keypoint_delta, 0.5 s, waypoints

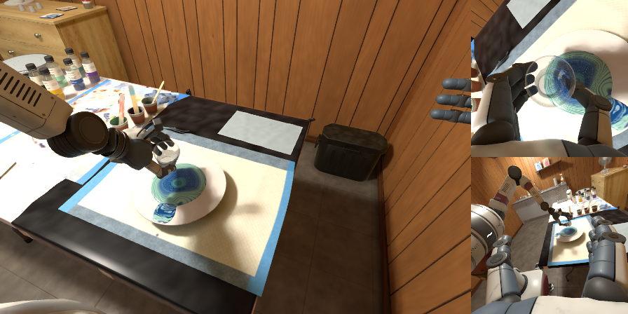R 302 164 252, -97 7 24, 25 26 93, 126, tips 0 -75 145, 23 74 147, 0 74 147, -23 74 147. L -182 431 462, 40 73 55, 42 38 -82, 48, tips 0 34 144, 23 -27 146, 0 -32 147, -23 -27 146. Camera 549, 0 68 73, 100 0 0

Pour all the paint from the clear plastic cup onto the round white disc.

R500500500 L572496518524481497517522469t500492499i500504499m500504500r500505499
